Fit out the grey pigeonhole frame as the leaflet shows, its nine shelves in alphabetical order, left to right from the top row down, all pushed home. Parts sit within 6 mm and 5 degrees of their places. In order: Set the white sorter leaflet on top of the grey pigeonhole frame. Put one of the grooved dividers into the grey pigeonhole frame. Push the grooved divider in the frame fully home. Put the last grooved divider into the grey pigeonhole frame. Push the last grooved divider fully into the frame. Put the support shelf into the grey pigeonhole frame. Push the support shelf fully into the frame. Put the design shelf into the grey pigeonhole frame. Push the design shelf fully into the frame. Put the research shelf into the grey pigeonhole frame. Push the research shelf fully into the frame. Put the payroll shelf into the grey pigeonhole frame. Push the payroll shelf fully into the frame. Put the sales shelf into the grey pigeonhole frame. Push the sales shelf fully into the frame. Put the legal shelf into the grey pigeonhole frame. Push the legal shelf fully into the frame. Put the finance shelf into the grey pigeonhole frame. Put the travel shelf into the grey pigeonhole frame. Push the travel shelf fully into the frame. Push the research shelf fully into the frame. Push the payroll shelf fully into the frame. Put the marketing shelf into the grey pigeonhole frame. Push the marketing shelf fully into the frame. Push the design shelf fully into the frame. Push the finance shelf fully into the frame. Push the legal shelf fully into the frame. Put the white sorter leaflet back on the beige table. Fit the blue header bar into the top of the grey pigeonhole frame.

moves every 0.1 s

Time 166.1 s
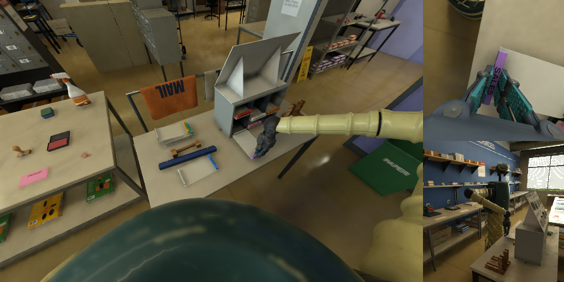C551 R576680370500600500453500588014e660565306 E508551

R499499501
hold
hold
R497499504
R495500507
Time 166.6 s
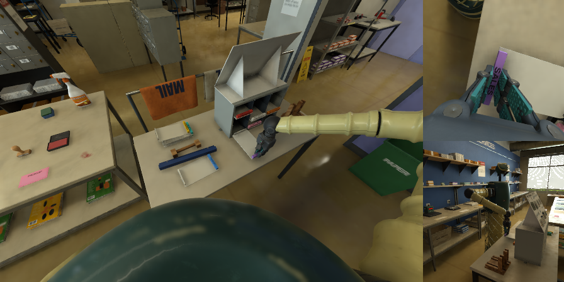C551 R575680370500600501453500588014e660565307 E508551

R494500509
R494499508
R497499505
hold
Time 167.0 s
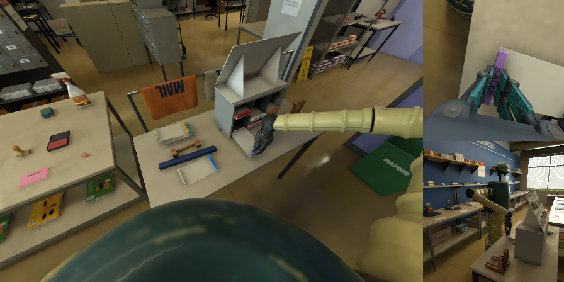C551 R573680373500600500453500588014e657565310 E508551

hold
hold
R493499511
R487499522e485502517
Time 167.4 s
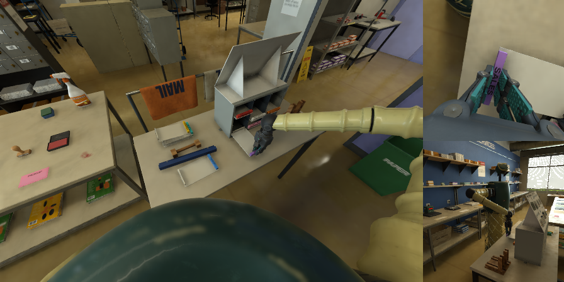C551 R572680376500600501453499588014e656565311 E508551

R482500531e479504523
R480500536500500500510e475504526
R481499535e476504524
R483499531e479504520
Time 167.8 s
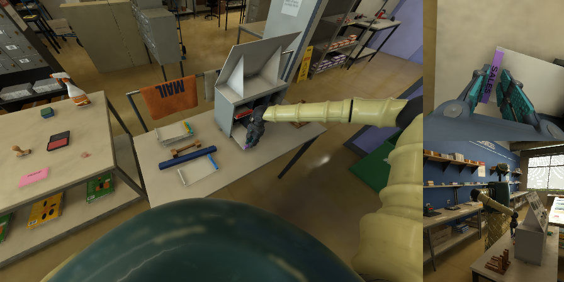C551 R566680388500600500453500588024e646566322 E508551

R484500528e480505518
R485499526502500500500
R489499519505500502500
R493498513509500504500
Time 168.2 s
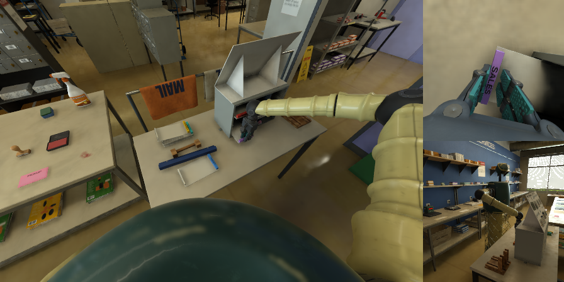C551 R559680400499600501453499588024e639567328 E508551

R494498511513500507500
R494497512515500508500
R494497512516500508500e518508485
R492497513516500509500
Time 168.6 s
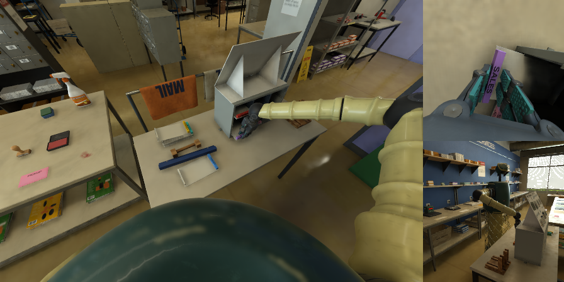C551 R556679407489597523455474585024e644569324 E508551

R493498512516500509500
R493498512516500509500
R494497510513500508500
R495498508510500506500
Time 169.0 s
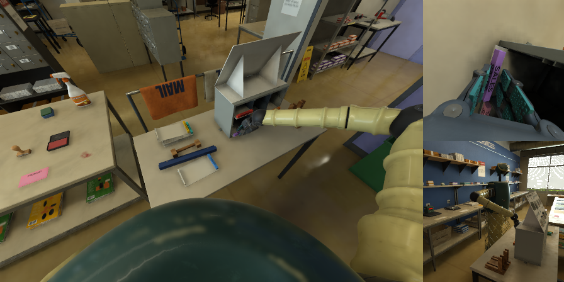C551 R553678412477587543459451577024e649574319 E508551

R495499508507500504500
R495499508
R496499505
hold
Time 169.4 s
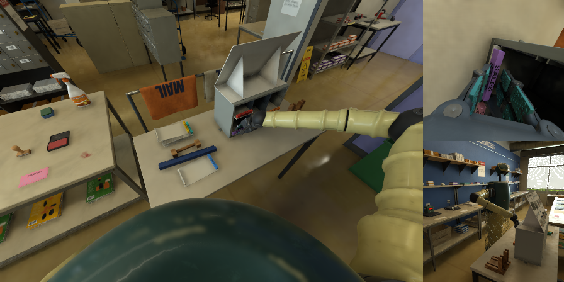C551 R551678415474584548461446574025e650576319 E508551

hold
R502491496e506499494
R505481489501500500513
R510479479500499500500
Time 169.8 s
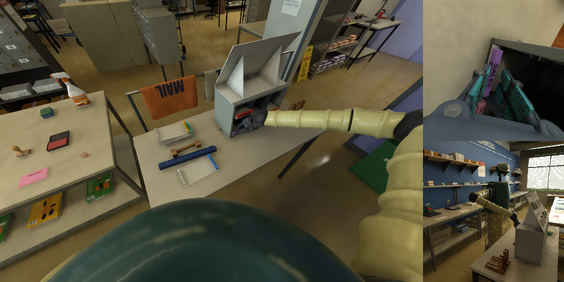C552 R553674412475584548461445574024e652574316 E508551

R511481472499496499500
R504487472497491498500e514485484
R496491476496486498500e506486492
R489495478495484497500e497484501
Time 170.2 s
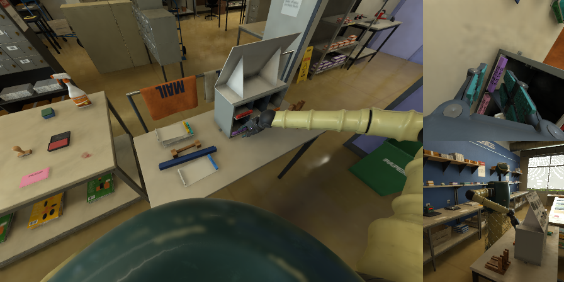C551 R554668401471586542450448570038e658569310 E508551

R485496478494483495500e493485506
R482496478494482495500
R480497478495481495500
R477498478496481495500
